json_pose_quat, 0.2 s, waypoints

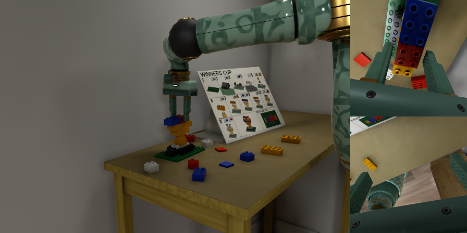R 544 -361 1187, 0 0 -100, 0 -100 0, 110. L 571 262 927, 1 2 -100, 96 27 1, 43. Base. Camera -269 876 1134, 80 -57 -19, -58 -81 -2
{"right": {"position": [0.544, -0.361, 1.187], "rotation": [0.000, -1.000, 0.000, 0.001], "gripper": 0.110}, "left": {"position": [0.571, 0.262, 0.927], "rotation": [0.002, -0.603, -0.798, -0.009], "gripper": 0.043}, "base": [0.000, 0.000, 0.000]}

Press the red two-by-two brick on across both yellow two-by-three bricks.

{"right": {"position": [0.543, -0.361, 1.188], "rotation": [0.000, -1.000, 0.000, 0.000]}, "left": {"position": [0.571, 0.262, 0.928], "rotation": [0.003, -0.603, -0.798, -0.010]}}
